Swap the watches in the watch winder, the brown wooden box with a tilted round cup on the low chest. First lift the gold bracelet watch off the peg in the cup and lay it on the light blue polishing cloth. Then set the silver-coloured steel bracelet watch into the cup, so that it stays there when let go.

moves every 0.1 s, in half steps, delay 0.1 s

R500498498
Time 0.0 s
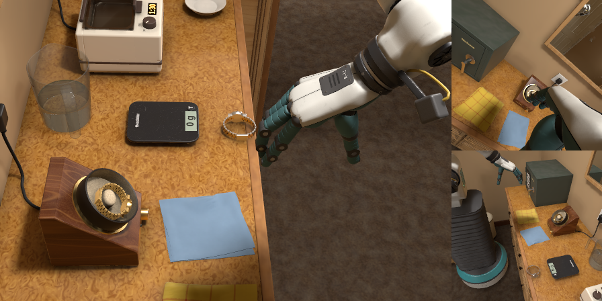C548 R530647380500600499400500495096t515488623i521606624m504606625r487607622l472604602e621587423

Rm500498500
Ri498500500m500481499r500489501l500498501
R501496496i496500500m500456485r500458494l502476507
Ri495500500m502446462r502437467l506446496
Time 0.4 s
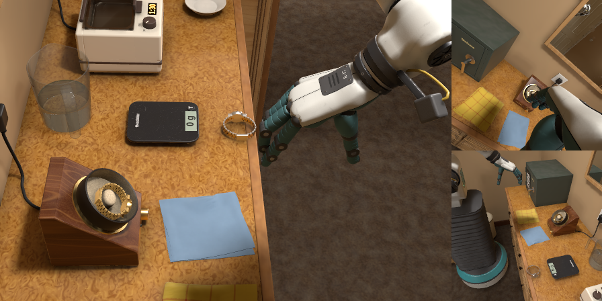C548 R530647380500600499400500495096t515488623i520606624m504593625r487599622l472602604e621587424

Rm502460457r503451448l507440468
Ri498500500m502483470l505463455
R500498498l501490466
Rm500499494l500500486
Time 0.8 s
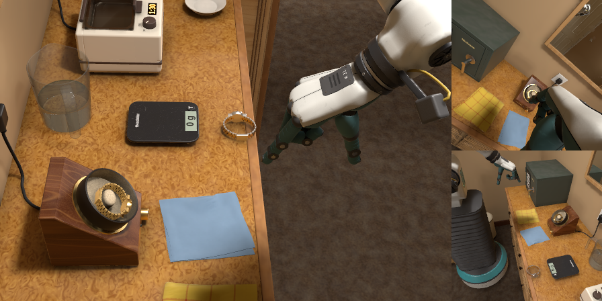C548 R530647380500600499400500495071t515488623i516605624m506543580r490540572l479538570e621587423

Rm500500495r500500495l500501494
R499496496
R501494496e504514501
Re508524499
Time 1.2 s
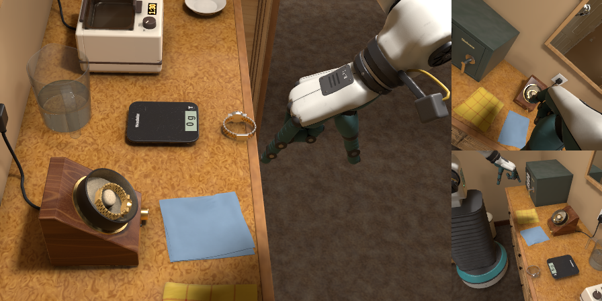C548 R530647380500600499400500495072t515488623i515606624m506543574r490540567l479539560e621587423

Re510536498
R500496498e509538496
Re509538496
R500496498e506532497
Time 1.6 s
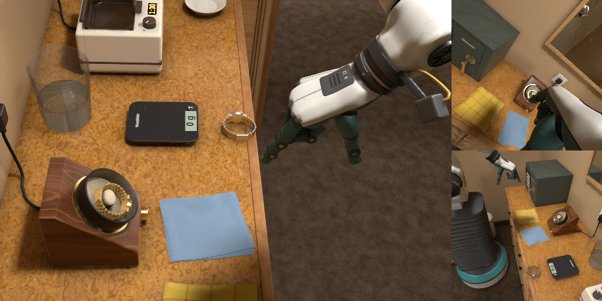C548 R530647380500600499400500495072t515488623i515606624m506543574r490540566l479539560e622591422

R500498498e504524499
Re500514502
hold
R501496496
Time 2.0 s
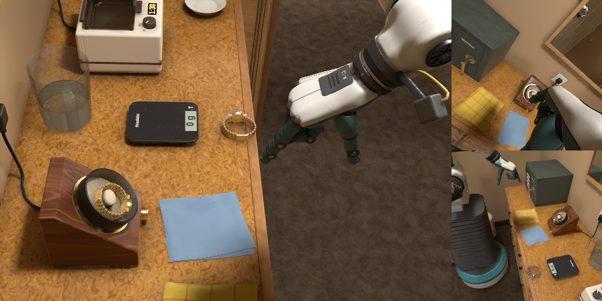C548 R530647380500600500400500495072t515488623i515606624m506543574r490540566l479539560e623596420

hold
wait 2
R492502499493512495500t500510502i500490502
R482508503486524490500t500512501i500489501
R469514508477538486500t500514501i500486501
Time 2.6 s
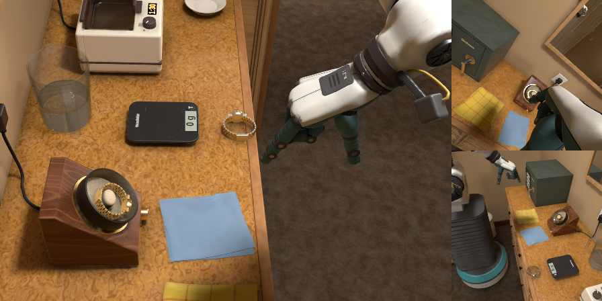C548 R530647380500600499400500495071t515488623i515605624m506543574r490540566l479539560e623595420

R463518509472548483500t500511500i500489500
R459522510468554480500t500504500i500495500
R459522510466558480500t500504500i500496500
R459524512464560480500t500504500i500496500
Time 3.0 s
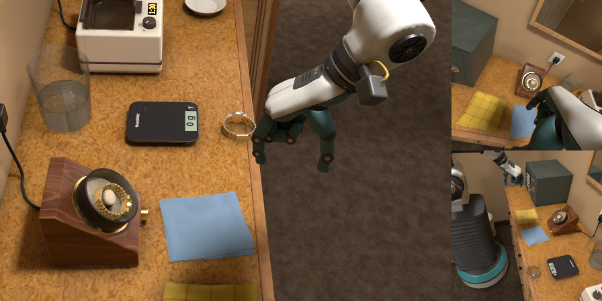C548 R523651382508597479404514525045t515505625i515587626m506543574r490540566l479539560e615594420

R460524514464560480500t501518499i501482499m500500498r500501498l500500498
R461524511466560480500t500505500i500494500m500501500r500500499l500500499
R463522511466560480500t499497500i499505500m500500501r500500501
R465522510466560480500t499492500r500500501l500500501
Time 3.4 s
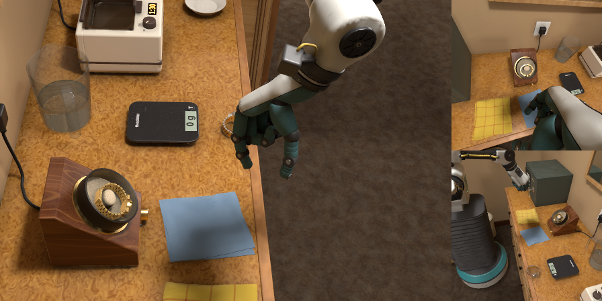C548 R515655383508588452424536554028t516517624i516575625m506544573r490540565l478539559e605596422

R467522510464560480500
R467522510464558480500
R468522512464558480500
R470522512464558480500
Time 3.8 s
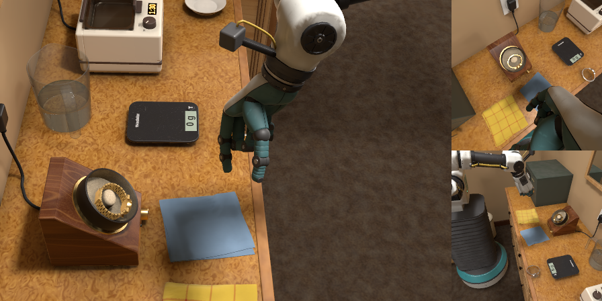C548 R507660385495573432456560567040t515509624i515585626m506543574r490540566l478539560e597600425

R471520509463558478500
R473520509463556476500
R473520509463556476500
R475520509463556476500
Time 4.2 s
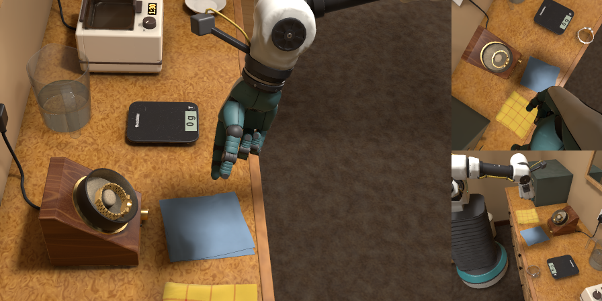C548 R500664387476556421491580560041t515509624i515585626m506543574r490540566l478539560e592605428

R477518508461556475500
R481516506458552473500
R485514505456548473500
R483514505458550473500
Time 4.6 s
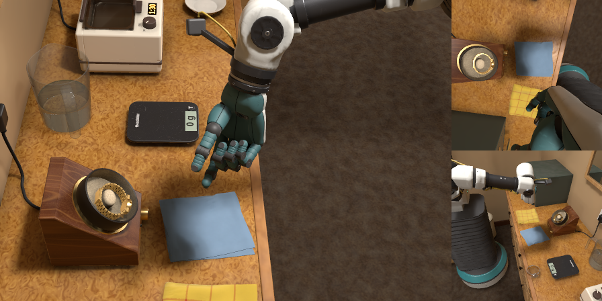C548 R494667389455541421524591533041t515509624i515585626m506543574r490540566l478539560e588611432

R479514508460552471500
R477516508464554468500
R477518508466552468500
R477518508468552467500
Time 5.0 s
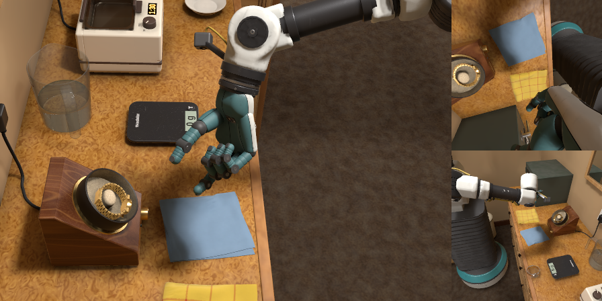C548 R489671391436532430548588496041t515509624i515585626m506543574r490540566l478539560e586617435

R475516509467554465500
R475516509469554465500
R475516509469554463500
R474516511471554463500
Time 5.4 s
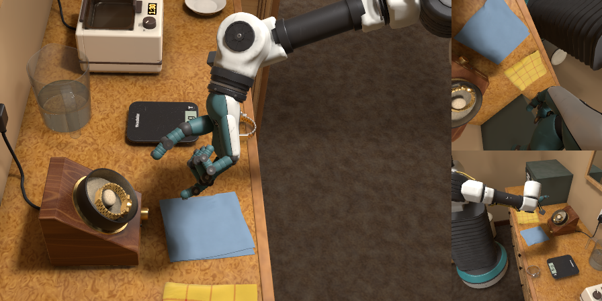C548 R484675394421535449558570458041t515509624i515585626m506543574r490540566l478539560e583620435

R474516511471554463500
R473516509473552462500
R473516509473552462500
R471516509472554460500
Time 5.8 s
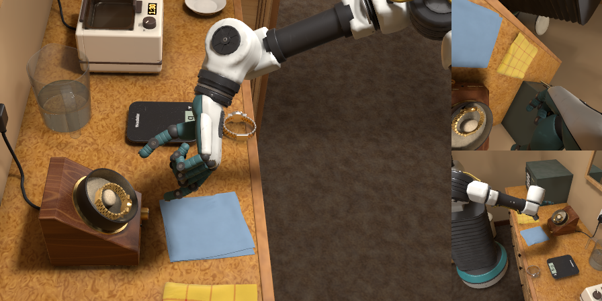C548 R478679397417548470552544427041t515509624i515585626m506543574r490540566l478539560e579620434

R471518509472554460500
R471518509472554460500
R469518510475554462500
R471518507475552464500
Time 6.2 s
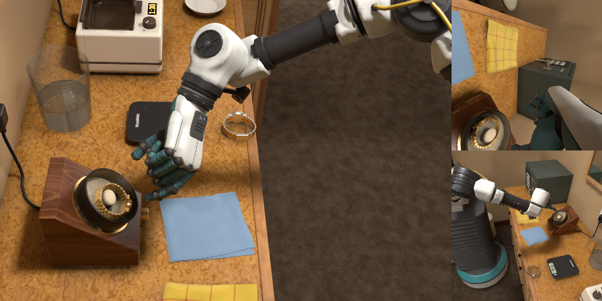C548 R472684400426566488529516406041t515509624i515585626m506543574r490540566l478539560e573620430

R472520505478546468500
R470526504487524482500
R470530504497500496500
R480522502503490504500
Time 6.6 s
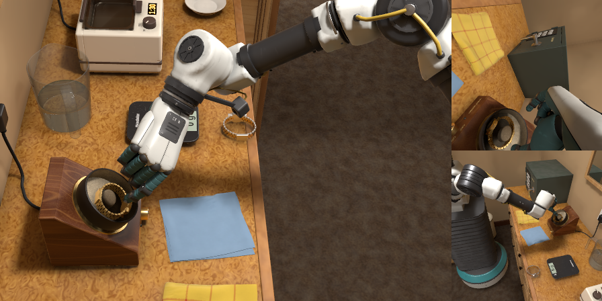C548 R466689402440580497502499400041t515509624i515585626m506543574r490540566l478539560e566620425

hold
hold
hold
hold
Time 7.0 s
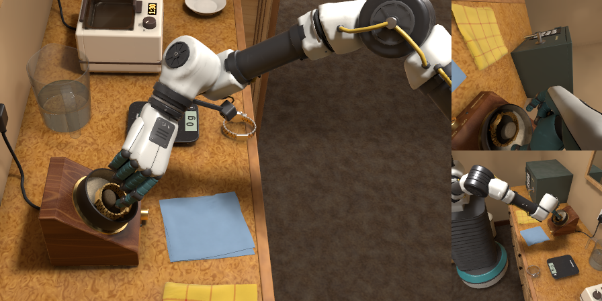C548 R463693403439579496507500400041t515509624i515585626m506543574r490540566l478539560e562622423

hold
hold
R503494495
hold
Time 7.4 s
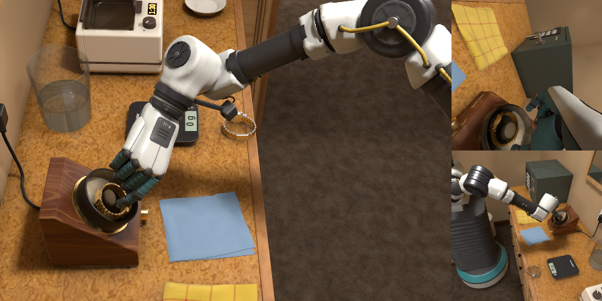C548 R463693403439579496507500400041t515509624i515585626m506543574r490540566l478539560e562622423

hold
hold
R496506499502502500500
R486516501502504500500
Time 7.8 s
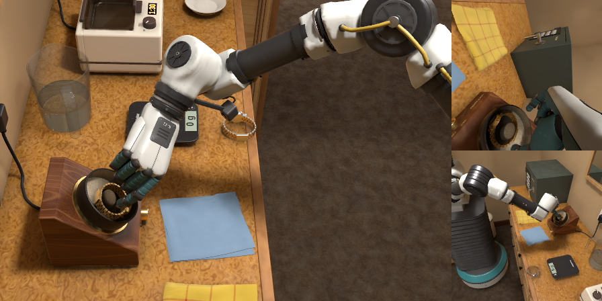C548 R463692402439579496507500400041t515509624i515585626m506543574r490540566l478539560e562622423

R477526498
R475530497
R477528496
R484522499
